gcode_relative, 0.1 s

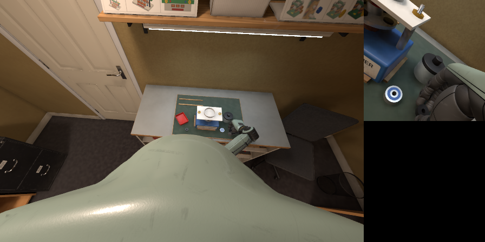R 500 -371 35, 0 0 -100, 100 -9 0, 15, tips 19 39 148, 31 73 150, 8 74 149, -14 52 68. Camera 95 3 915, 47 2 -88, 4 -100 0

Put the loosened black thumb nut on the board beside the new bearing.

G91 G1 X0.2 Y-0.1 Z-1.2 A0.0 B0.0 C0.0 S2.8
M100 (thumb) 0.0 -7.1 2.0
M100 (index) 1.0 4.1 1.0
M100 (middle) 0.1 4.1 1.0
